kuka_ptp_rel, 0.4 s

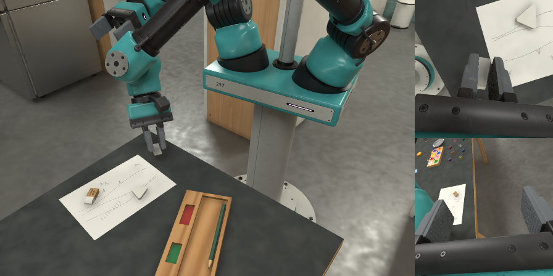R joints -7 11 145 25 -54 156, 491 -301 247, 94 -13 -32, -17 -98 -12, 94. L joints -31 61 83 122 -60 119, 599 -92 57, 31 39 -87, 77 -64 -1, 17. Camera 1061 321 549, -68 -40 -61, -51 86 0

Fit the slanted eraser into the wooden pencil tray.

R: PTP_REL {A1 0.04, A2 0.00, A3 0.00, A4 -0.05, A5 0.01, A6 0.03}
L: PTP_REL {A1 7.85, A2 -4.74, A3 3.73, A4 -6.92, A5 11.01, A6 -14.80}
L: GRIP(15.3)
